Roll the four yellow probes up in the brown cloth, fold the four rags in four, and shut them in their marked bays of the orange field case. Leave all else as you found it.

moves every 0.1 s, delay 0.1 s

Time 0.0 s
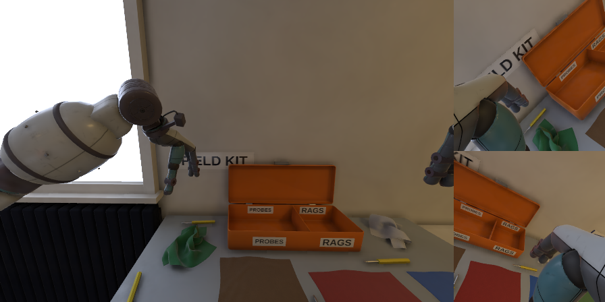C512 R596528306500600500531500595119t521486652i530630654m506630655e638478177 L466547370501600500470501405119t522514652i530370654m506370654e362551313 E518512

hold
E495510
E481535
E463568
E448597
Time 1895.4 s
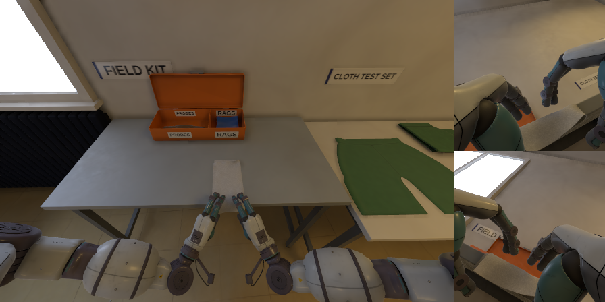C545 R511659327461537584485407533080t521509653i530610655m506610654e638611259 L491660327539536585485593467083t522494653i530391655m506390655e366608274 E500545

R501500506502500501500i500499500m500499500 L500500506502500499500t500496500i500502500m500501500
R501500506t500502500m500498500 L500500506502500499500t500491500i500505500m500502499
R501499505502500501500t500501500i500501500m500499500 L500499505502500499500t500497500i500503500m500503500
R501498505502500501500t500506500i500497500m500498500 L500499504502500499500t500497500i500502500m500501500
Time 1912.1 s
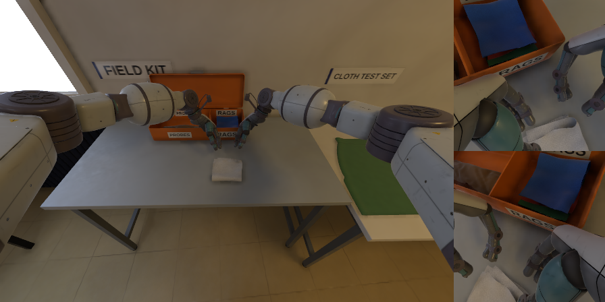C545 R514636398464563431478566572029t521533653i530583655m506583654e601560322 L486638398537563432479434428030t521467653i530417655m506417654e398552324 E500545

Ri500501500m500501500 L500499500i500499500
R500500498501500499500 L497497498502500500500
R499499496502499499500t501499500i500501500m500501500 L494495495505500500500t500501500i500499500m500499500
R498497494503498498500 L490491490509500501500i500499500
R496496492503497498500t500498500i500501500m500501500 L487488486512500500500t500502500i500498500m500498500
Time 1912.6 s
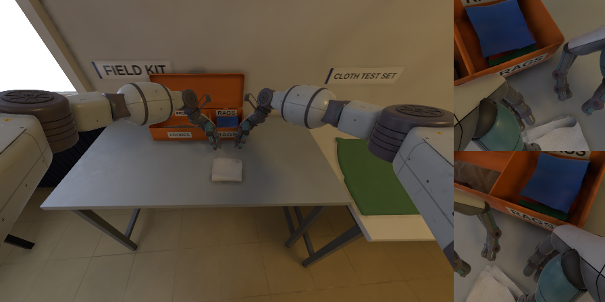C545 R514636398465564432478565572030t521533653i530584655m506584654e602559322 L485637397537565433479436426030t521467653i530416655m505417654e395551323 E500545

R496496489504496497500t500498500i500502500m500501500 L483485483516500500500
R496496488506495497500m500501500e508488498 L480484480518500500500t500502500m500498500e454476472
R495495488506495497500t500498500i500502500m500502500 L479482478519500500500t500502500i500499500m500498500e454474469
R496495487506495496500 L479481478519500500500i500499500
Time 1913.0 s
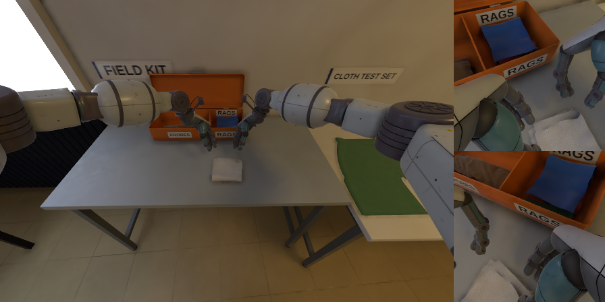C545 R513635394471569434477562575034t521531653i530586655m506585655e605556321 L479632391536578449480453414034t521469653i530414655m505414654e379543314 E500545

R495497486506495496500t500498500i500502500m500502500 L480484478519500500500t500502500i500498500m500498500
R495496488506495497500i500501500 L482484478519500500500
R496496488506495497500t500498500i500502500m500502500 L487491473518501501500t500502500i500498500
R496496488505495496500i500501500 L492499468518502503500m500499500
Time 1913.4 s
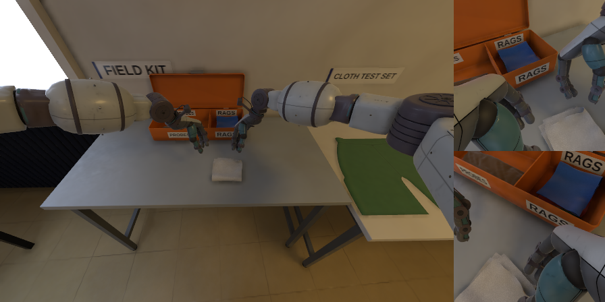C545 R511634388480577439474555579038t521529653i530588655m506587655e609551320 L470624382536590475480482404039t521472653i530412655m505412655e359534298 E500545

R495496487505495496500t500497500i500502500m500502500 L498505465518503504500
R495497486505494496500t500499500e503488499 L500507464518504505500t500501500i500499500m500499500
R495496487506495497500t500498500i500502500m500502500e504487498 L501509464518504505500
R495495488506495497500 L501509463518504505500t500501500i500499500m500499500
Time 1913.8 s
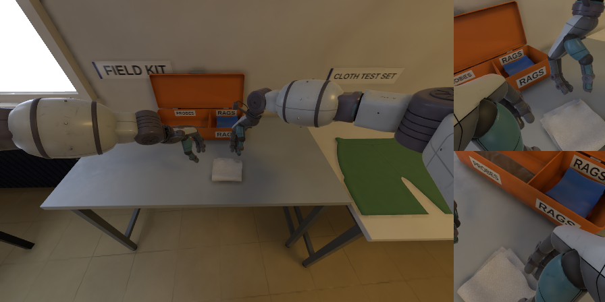C545 R510633384488582444471551581042t521527653i530589655m506589655e610548320 L468626370531595495477502403041t521473653i530411655m505411655e352538290 E500545

R496498487506495496500t500497500i500502500m500502500 L501510463518504505500
R496497487506495496500t501499500i500501500m500501500 L501510463518503505500t500501501i500499500e486528477
R495496486506495496500t501497500i500502500m500503500 L501510464519503504500e489527478
R494499485505495496500t500499500m500501500 L501511463519504504500t501501500m500499500
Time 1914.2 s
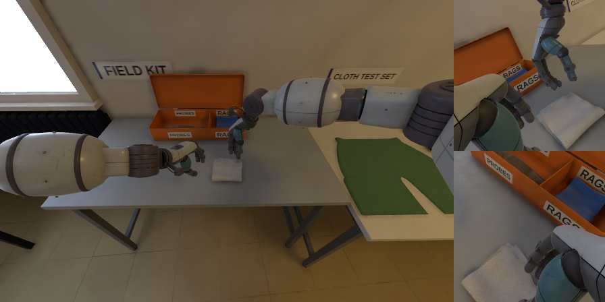C545 R508632379495587451468545583046t521525653i530591655m506591655e611544319 L469629356524595518471525408043t521474653i530410655m505410655e345550280 E500545

R493502484505496496500t500497500i500503500m500503500 L502512463518504504500
R492503483506497496500t500499500i500501500m500501500 L502514462518503503500
R492505482505497497500t500497500i500503500m500503500e499493501 L504517462517501500500e497534480
R492506482505497497500t500499500i500501500m500501500 L507520462516500496500e500535483
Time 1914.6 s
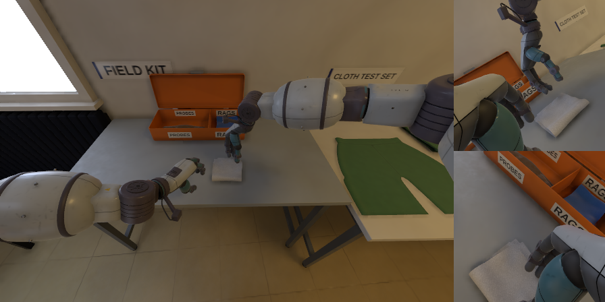C545 R506632373503591458466540585051t521523653i530594655m506594655e612541319 L469633342521589541465546419045t522474653i530410655m505409655e341561270 E500545

R492506482505498496500t500497500i500503500m500503500 L509521462516500494500e503537485
R493507483505498496500t500498500i500501500m500501500 L509523463516500493500t500502500i500498500m500499500e506539486
R493508484504498497500t500497500i500502500m500502500 L510525466516498493500t500503500i500497500m500497500e511543491
R494510486504498497500 L512526471517497493500t500501500i500499500m500499500e518547497
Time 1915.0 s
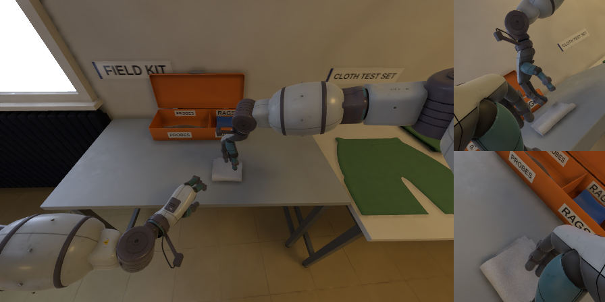C545 R503635366509593466465535587056t521520653i530596655m506597655e610539320 L473640326527576560468565431045t522475653i530409655m505409655e342575263 E500545

R496514490 L514527476517495494500t500504500i500497500m501496500e524551502
R498517494501499499500 L515529481517494494500t500501500i500499500m501499500e529552504
R499516498 L516528489515495494500t500504500i500496500m500496500e531547506
R500513500 L515526495513496495500t500501500i500499500m500499500e530540507
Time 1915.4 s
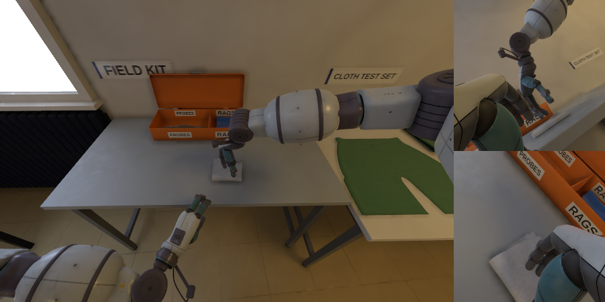C545 R502640362512594470464533587058t521518653i530597655m506598655e609540321 L478648316530557577479582447052t521478653i530406655m506405655e350594263 E500545

R500511499 L512521500510498497500t500504500i500496500m500496500
R501508499 L509515501506499499500t500507500i500493500m500494500
R500503500 L505507502503499500500t500509500i500491500m500492500
hold
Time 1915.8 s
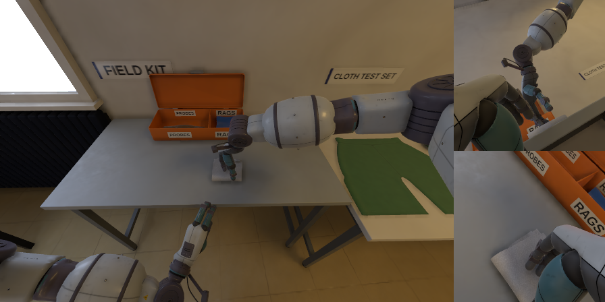C545 R501644362512594470464533587059t521518653i530597655m506598655e608543321 L484656316530543585485590460061t521482653i530401655m506401655e360607265 E500545

R500500500 L500501500500500500500
hold
hold
hold
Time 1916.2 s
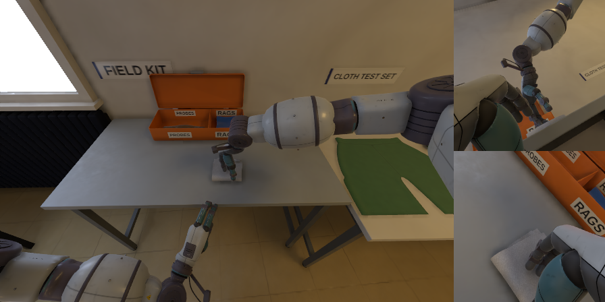C545 R502645362512594470464533587059t521518653i530597655m506598655e608543321 L484657316530542585486591460073t521489653i530395655m506396655e361608265 E500545

R500501500
R500502500
R500503500
hold
R500502500
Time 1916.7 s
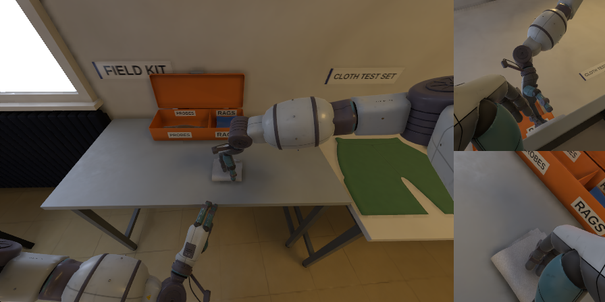C545 R502646362512594470464533587059t521518653i530597655m506598655e608544321 L484657316530542585486591460073t521489653i530395655m506396655e360608265 E500545

R500503500
R500503500
R500503500
R500502500
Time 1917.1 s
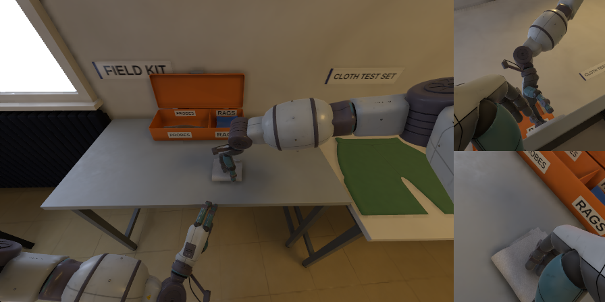C545 R502647362512594470464533587059t521518653i530597655m506598655e608544321 L484657316530542585486591460073t521489653i530395655m506396655e360608265 E500545

R500503500
hold
Ri499501500
R500501500500500499500
Ri499502500
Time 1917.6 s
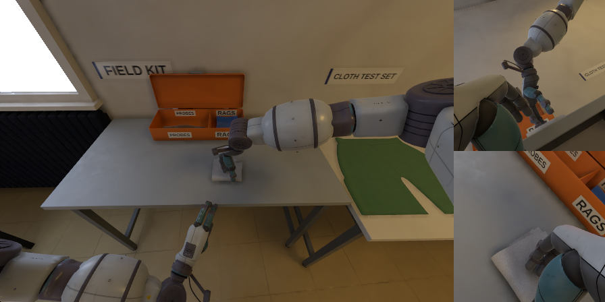C545 R501647362512595470464532587058t521518653i530597655m506598655e608545321 L484657316530542585486591460073t521489653i530395655m506396655e360608265 E500545

hold
hold
R501501499
R501502497i500503499
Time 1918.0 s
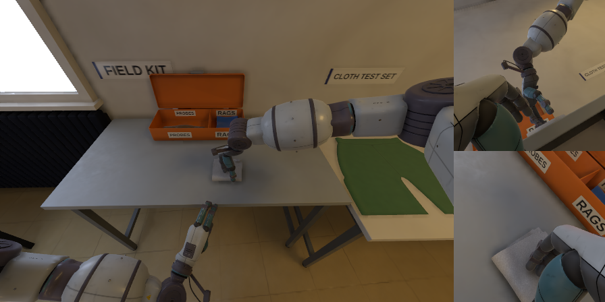C545 R501647362513595470464533587058t521518653i529597655m506598655e607545321 L484657316530542585486591460073t521489653i530395655m506396655e360608265 E500545

R501502493
R501502489i501502500
R500502485
R500502483
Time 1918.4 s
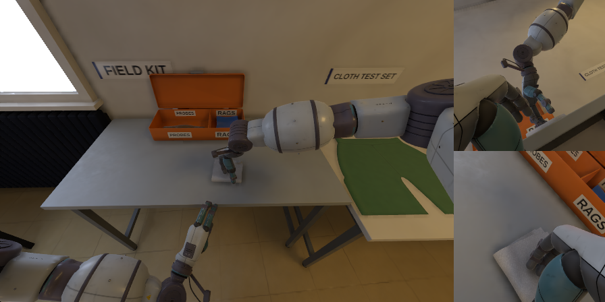C545 R502647359513595470464532588060t521518653i530599654m506598655e608545321 L484657316530542585486591460073t521489653i530395655m506396655e360608265 E500545

R500503481
R500503481i500500501
R500502480
R501503481
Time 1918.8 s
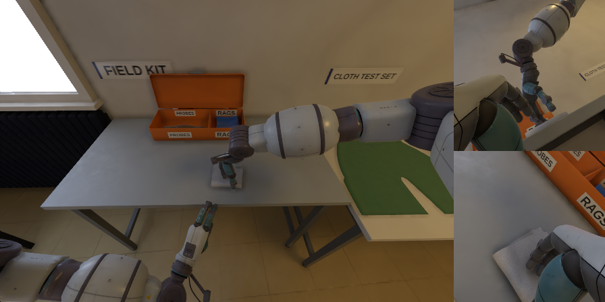C545 R501647352512595471464532588059t521518653i530599655m506598655e610546320 L484657316530542585486591460073t521489653i530395655m506396655e360608265 E500545

R501503480i501500500
R501503480
R500503480
R500502481i500501500
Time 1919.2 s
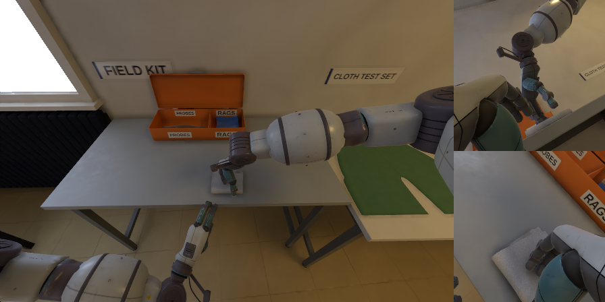C545 R502647345512595471464531588059t521518653i530598655m506598655e612547318 L484657316530542585486591460073t521489653i530395655m506396655e360608265 E500545

R500502481
R500502481
R500502481
R501502480
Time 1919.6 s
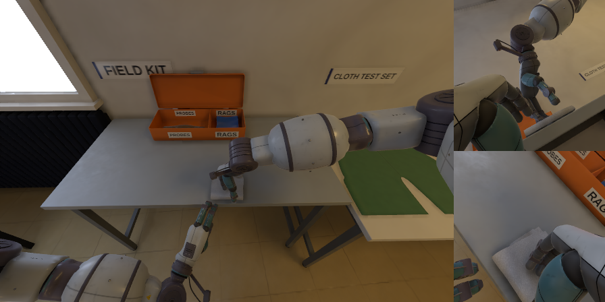C545 R502647338512595471464532588059t521518653i530598654m506598655e614548317 L484657316530542585486591460073t521489653i530395655m506396655e360608265 E500545

R501503481m501501499
R500503481
R500502482498500500500
R500502483
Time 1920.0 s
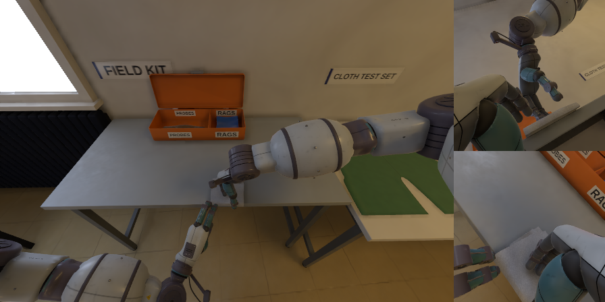C545 R502647330512595471464532588059t521518653i530598654m506598654e615550316 L484657316530542585486591460073t521489653i530395655m506396655e360608265 E500545

R501502487i500501501m499500501
R500503491
R500503494
Ri500501500
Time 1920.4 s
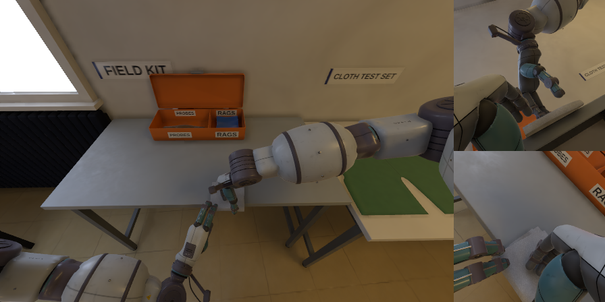C545 R502647326512595471464532588059t521518653i530598655m506598655e616551316 L484657316530542585486591460073t521489653i530395655m506396655e360608265 E500545

hold
hold
R501497500500500500500i500501500m500499500
R502492500500499500500t500502500i500498500m500498500
R504485501502499501500t500503500m500499500
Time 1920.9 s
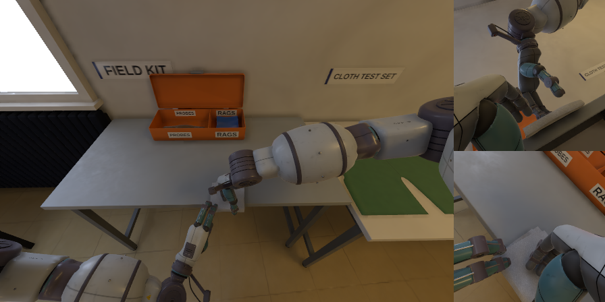C545 R502647326512595471464532588059t521518653i530598655m505598655e616551315 L484657316530542585486591460073t521489653i530395655m506396655e361608265 E500545

R506480502505499502500t501509499i500494499m500497499
R510483501510500504500t500502500i500498500m500497500
R513490499514501505500t500503500i500497500e523502483
R515497498516501506500t500509499i500493499m500496499e525509480
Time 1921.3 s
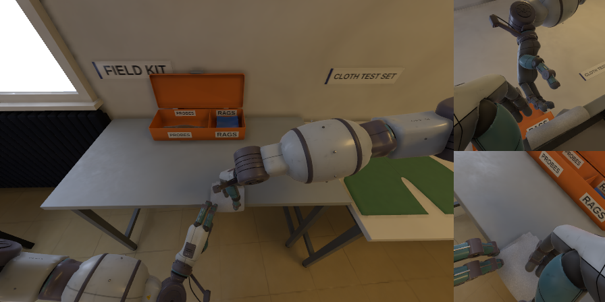C545 R504640327509597478463524590049t522524653i530593654m506595654e622548312 L484657316530542585486591460073t521489653i530395655m506396655e361607265 E500545

R514499498517501507500t500501500i500498500m500498500e525513478
R513500497516501507500t500501500i500499500e525518476
R513500497516501507500t500504500i500496500m500497500e523520474
R513500497517501506500t500499500i500499500m500498500e523522474 L500500500
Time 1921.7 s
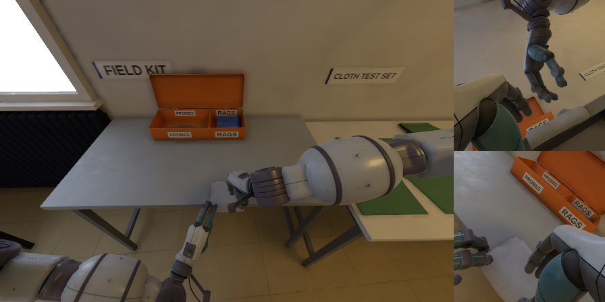C545 R509639327500600501463499593044t522527653i530590654m506592654e632553303 L484657316530542585486591460073t521489653i530395655m506396655e360607265 E500545

R512502496517501506500t500503500i500498500m500498500e520523474
R508504493517501507500t500497501i500502501e517527475
R504505491517500507500i500502500e513529477
R502507488518500506500i500502500e508532480
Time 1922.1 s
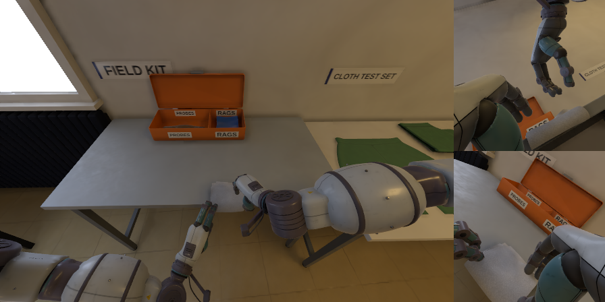C545 R514639327491597524466474590039t522529653i530588655m506590654e640562293 L484657316530542585486591460073t521489653i530395655m506396655e360607265 E500545

R500508487518500506500t500498500m500501500e505532481
R499508486517500507500e503532481
R499509486517500507500t500498500i500501500e501532483
R498511486517500507500t500498500i500502500m500502500e499532485
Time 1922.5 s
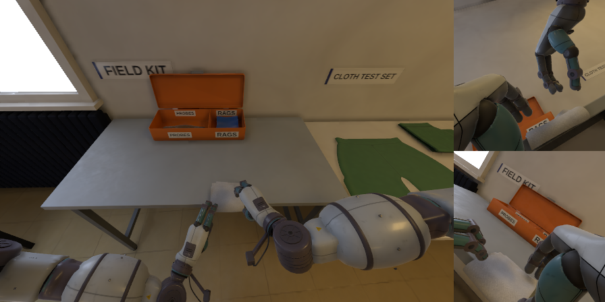C545 R514641323483587546469451581044t521526653i530590654m506590654e643574285 L484657316530542585486591460073t521489653i530395655m506396655e360608265 E500545

R497512487518500506500e495532487
R496516488518500506500t500496500i500504500m500504500e492532489
R495520489518500506500t500499500i500501500m500501500e488533492
R494523490517500507500t500496500i500504500m500504500e485534495
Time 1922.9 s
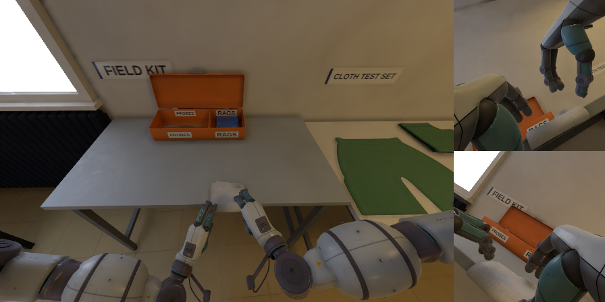C545 R512644319476571566475430567049t521524653i530593655m506593654e641586280 L484657316530542585486591460073t521489653i530395655m506396655e360607265 E500545

R494524492517500506500t500499500i500501500m500501500e483533497
R494523499515499506500t500495500i500504500m500504500e482528500
R495520506512499505500t500499500i500501500m500501500e483521502
R497516510509500503500t500496500i500504500m500504500e487514503
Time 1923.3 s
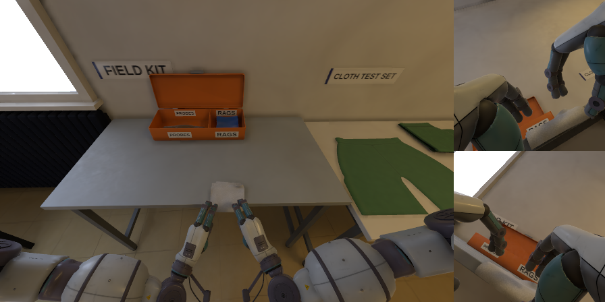C545 R510652316470552580482414548055t521520653i530595655m506596654e635599278 L484657316530542585486591460073t521489653i530395655m506396655e360607265 E500545

R498511509506500502500t500494500i500507500m500506500
R499506505t500492500i500508500m500508500
hold
hold
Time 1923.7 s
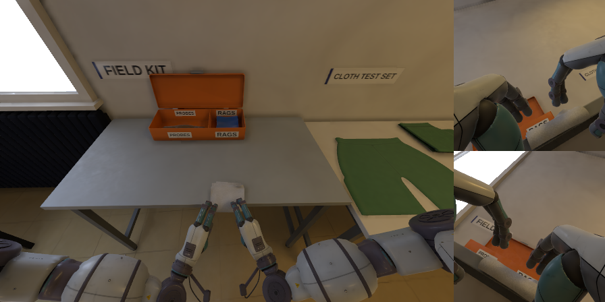C545 R509656320468543584485410540068t521514653i530603655m505603654e631603279 L484657316530542585486591460073t521489653i530395655m506396655e360608265 E500545

R500500500i500501500
hold
R500500502 L502500502
R500500504501500500500 L504500504
R500501506502501500500 L505501505
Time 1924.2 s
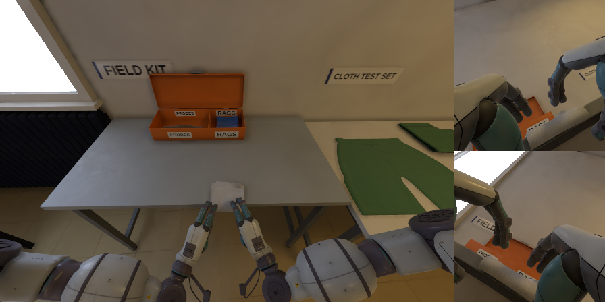C545 R509656320468543584485410540074t521511653i530605655m505605654e631603279 L484657316530542585486591460073t521489653i530395655m506396655e361608265 E500545

R500501506502501501500 L505501504501500500500m500499500
R500501505 L506501504
R500500505501500501500 L506500504
R500500505502500500500 L505500504
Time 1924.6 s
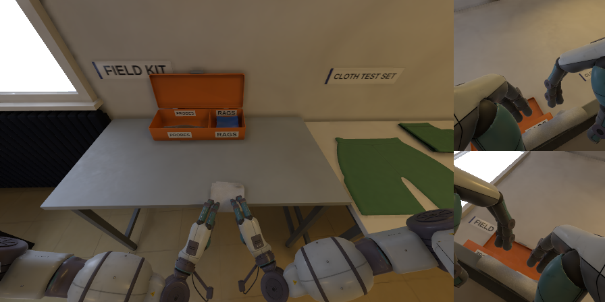C545 R509656322468541585486409538074t521511653i530605655m505605654e630604280 L486657318530541586486591461073t521489653i530395655m506395655e362609267 E500545

R500500505502500500500 L505500504
R501501505 L505501505
R501501505501500501500t500499500 L505501505501500499500t500501500i500499500
R500501505502500501500 L503501506
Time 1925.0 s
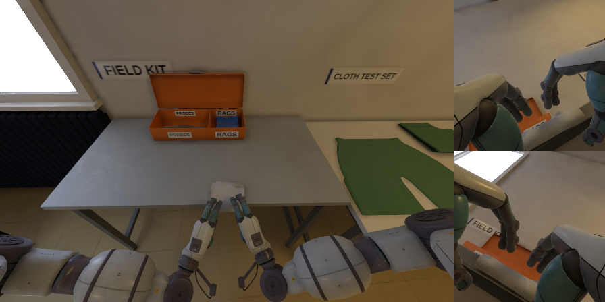C545 R509656325468539586486408536074t521511653i530605655m505605654e630604280 L489657320530541586486591461074t521489653i530395655m506395655e365610268 E500545

R500500505e496500504 L502501506501500499500
R500500505502500500500 L501500507501500500500
R500500505t500502500i500499500m500499500 L500500506502500500500
R500500504501500501500t501503500i500498500 L499501506502500499500
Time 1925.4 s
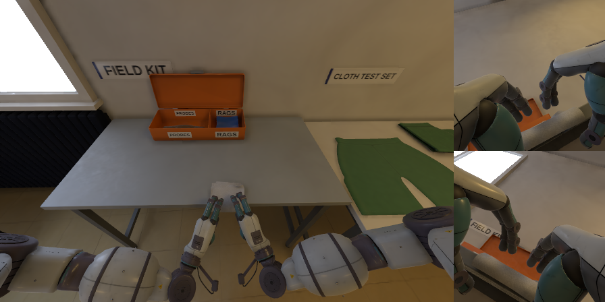C545 R509656327467536587487407534074t521510653i530605655m505605654e629603281 L490657322531540586487592463075t521490653i530394655m506395655e365611269 E500545

R500499504501500501500t501508500i500494500m500497500 L499501506502500499500e503499505
R500498502t500502500i500497500 L500501507
R501496501t500503500i500496500m500495500 L500501507502500500500
R501496498499501500500t500504500i500495500m500495500 L500501507
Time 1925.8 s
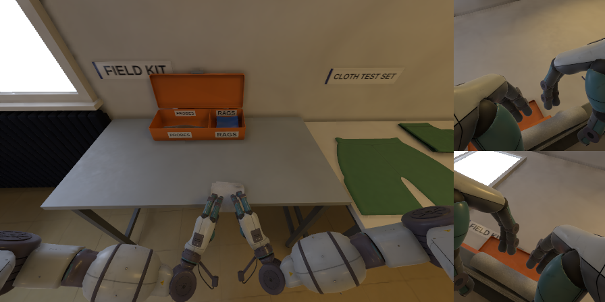C545 R509656328467535588488406533066t522516653i530601655m505603654e629604282 L490658325531537587487593465075t521490653i530394655m506395655e366611270 E500545

R501496497499501499500t500504500i500495500m500495500 L500500506502500499500t500498500i500501500m500502500
R500497497498500499500t500504500i500495500m500495500 L500498506t500494500i500504500m500505500
R500497498t500504500i500495500m500495500 L499497504t500493500i500506500m500505500
R500498498498500499500i500495500m500495500 L499496501i500508500m500505500
